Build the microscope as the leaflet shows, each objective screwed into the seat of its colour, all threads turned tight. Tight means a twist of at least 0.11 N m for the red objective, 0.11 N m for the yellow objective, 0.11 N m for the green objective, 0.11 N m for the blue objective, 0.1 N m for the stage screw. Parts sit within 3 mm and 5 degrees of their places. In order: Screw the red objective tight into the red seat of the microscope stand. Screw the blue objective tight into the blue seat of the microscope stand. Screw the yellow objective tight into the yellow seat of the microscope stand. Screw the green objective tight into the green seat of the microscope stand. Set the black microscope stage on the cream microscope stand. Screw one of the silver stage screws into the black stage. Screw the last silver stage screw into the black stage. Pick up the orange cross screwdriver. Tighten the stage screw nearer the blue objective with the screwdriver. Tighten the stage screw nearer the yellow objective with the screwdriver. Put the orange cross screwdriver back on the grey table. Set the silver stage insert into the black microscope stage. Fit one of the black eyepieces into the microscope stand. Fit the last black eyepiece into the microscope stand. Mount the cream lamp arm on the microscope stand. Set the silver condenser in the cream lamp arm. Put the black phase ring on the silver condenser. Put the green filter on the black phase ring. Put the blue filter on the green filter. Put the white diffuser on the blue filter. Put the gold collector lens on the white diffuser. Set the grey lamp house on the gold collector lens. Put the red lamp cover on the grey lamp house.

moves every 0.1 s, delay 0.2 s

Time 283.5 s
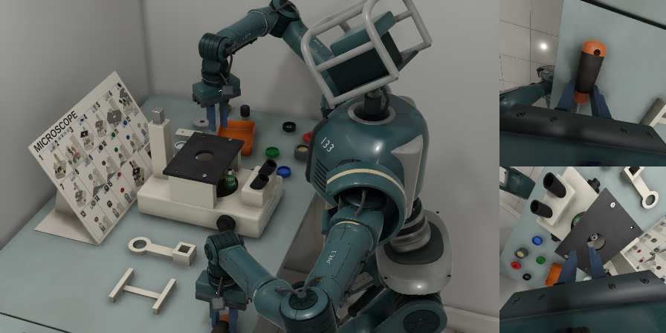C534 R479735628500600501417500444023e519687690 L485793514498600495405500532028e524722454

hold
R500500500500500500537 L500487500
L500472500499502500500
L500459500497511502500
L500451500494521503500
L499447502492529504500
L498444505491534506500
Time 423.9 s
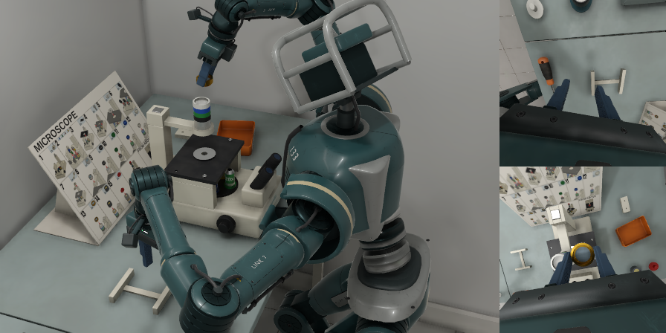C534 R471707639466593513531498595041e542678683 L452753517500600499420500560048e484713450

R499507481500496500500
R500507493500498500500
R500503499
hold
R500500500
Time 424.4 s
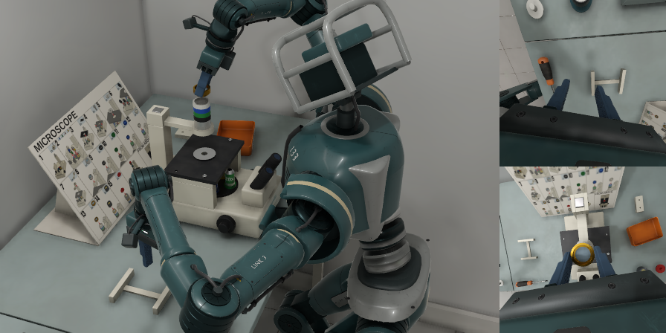C534 R470707627465593510523498597041e536674677 L452753517500600499420500560048e484713450

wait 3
R499504499
R499508499
R499509499
R499507499
R500506500
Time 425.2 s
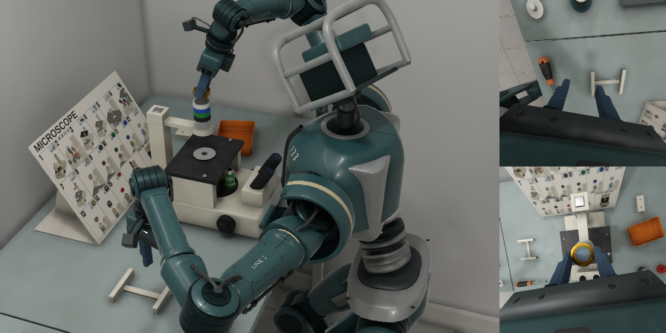C534 R470709627465593510523498597041e536674678 L452753517500600499420500560048e484713450

R500506500
R500507500
R499506500
R500504500
R500501500
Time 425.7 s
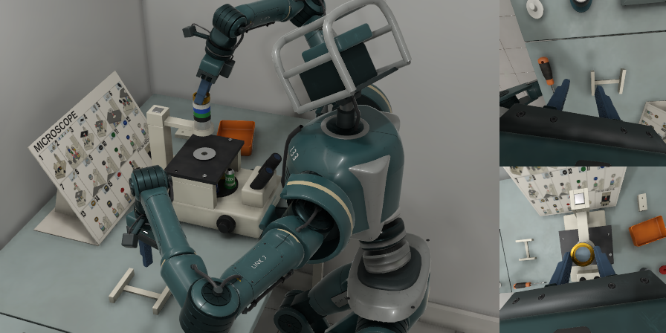C534 R470713627465593510523498597041e535676678 L452753517500600499420500560048e484713450

hold
hold
R500501500
hold
R500502500
hold
hold
R500500500500500500500
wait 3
R500500500500500500513
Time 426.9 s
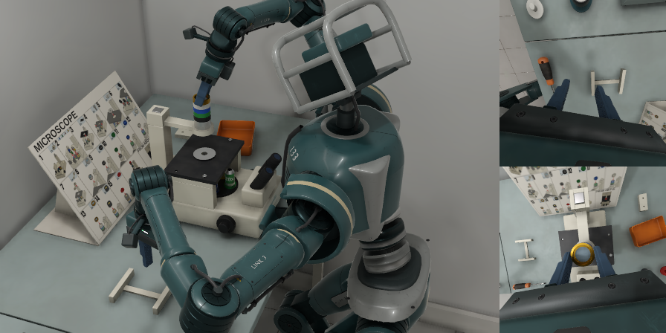C534 R469714627465593510523498597041e535676679 L452753517500600499420500560048e484713450

hold
hold
hold
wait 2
R500488500500501499520
R502476501
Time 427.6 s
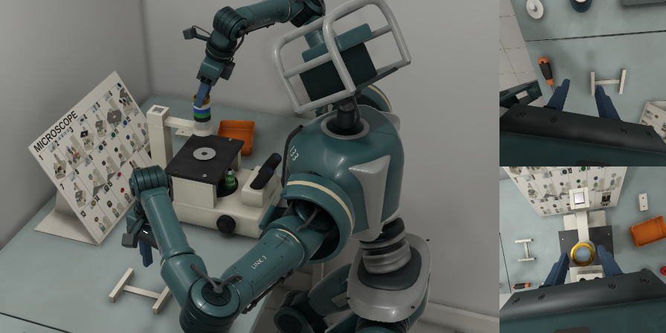C534 R470714627465593510523498597054e535676679 L452753517500600499420500560048e484713450

R507471504500502499500
R512475509499504498500
R519487516499507497500
R526499521499508496500e521503512
R532514526499510495500e527510518
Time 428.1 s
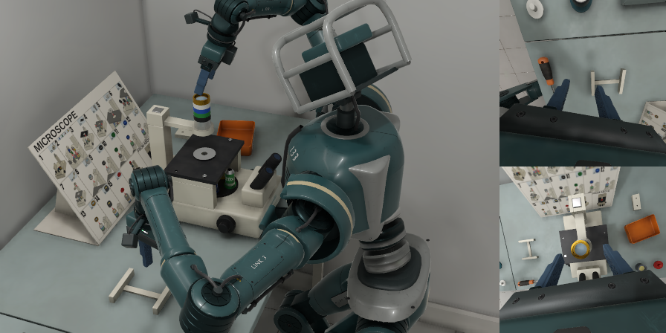C534 R472703628467594511526498596074e537673677 L452753517500600499420500560048e484713450

R535524529498513495500e529517522
R536531530497515494500e529523524
R535534529497516493500e528525522
R533536527497516493500e527527519
R533537526496516493500e529530518
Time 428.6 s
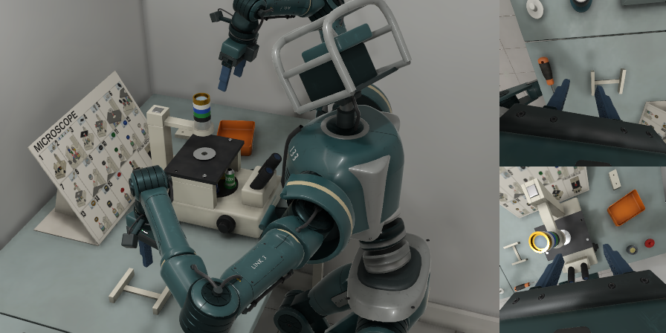C534 R489711642478597513546499589074e550680687 L452753517500600499420500560048e484713450

R532538526496516494500
R532539525495516494500
R530539524495516494500
R530539524495515495500
R530540524496513496500
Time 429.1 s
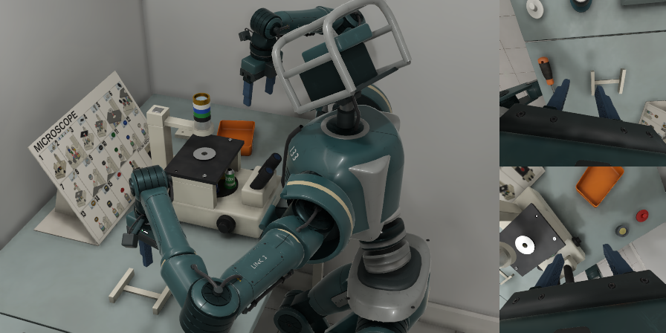C534 R506731656492599509569499572074e566697696 L452753517500600499420500560048e484713450

R530541524497512497500
R528541523497509497500
R528542523498506498500
R527542523e542543482
R526542522500501500500e540533477
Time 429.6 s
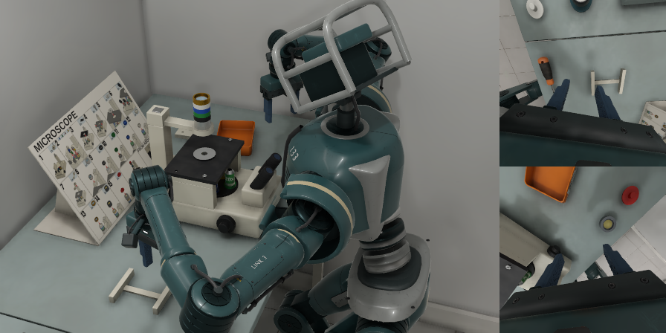C534 R522753668500600502584499555074e586721697 L452753517500600499420500560048e484713450

R524541521e540517475
R522539520501500499500e535502478
R517532515e524499483
R510522509
R504510504
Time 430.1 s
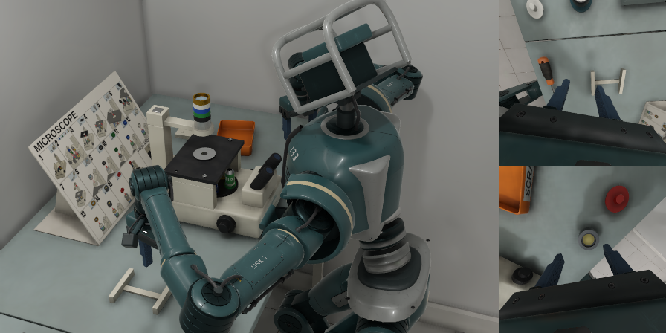C534 R535775679501600501585499553074e608734686 L452753517500600499420500560048e484713450

R501503501
hold
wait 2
R498508498
R496516497500500501500
R497519498
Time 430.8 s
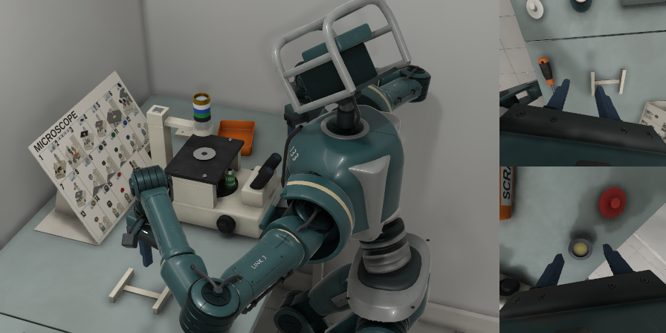C534 R538781681501600501585498553074e612734683 L452753517500600499420500560048e484713450

R499518499
R500514500
R501510500
hold
R500501500
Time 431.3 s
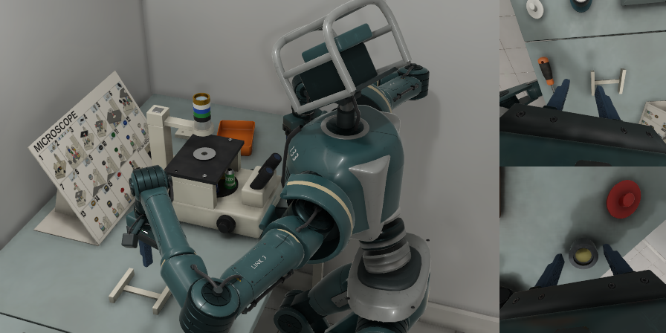C534 R537789680500600501585499553074e611732683 L452753517500600499420500560048e484713450

hold
hold
R500500500500500500460
R500500500500500500460
R500500500500500500460
R500500500500500500460
